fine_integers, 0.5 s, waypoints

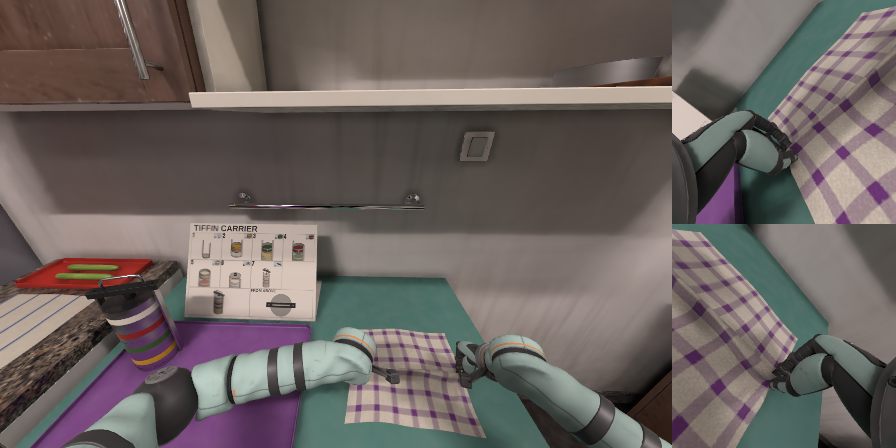R 512 -280 25, -3 0 -100, 100 -2 -3, 0, tips 13 32 105, 18 42 105, 3 40 105. L 517 -27 24, -3 0 -100, -100 2 3, 0, tips 15 -36 103, 17 -50 103, 4 -39 106. Base. Camera 171 2 578, 90 4 -43, 4 -100 -1
51173,-27974,2510,-22330,-21855,296,0,1261,3227,10523,1768,4211,10539,273,3996,10471,51703,-2717,2413,21794,-22317,-232,0,1490,-3570,10272,1725,-4985,10315,351,-3865,10550,0,0,0

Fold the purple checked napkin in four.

51237,-27978,6089,-22095,-21630,828,0,1383,4583,10050,1688,3463,10219,339,3722,10341,51658,-2689,5895,21672,-22003,-779,0,1331,-4038,10067,1727,-4955,10305,393,-3481,10315,-6,13,-1
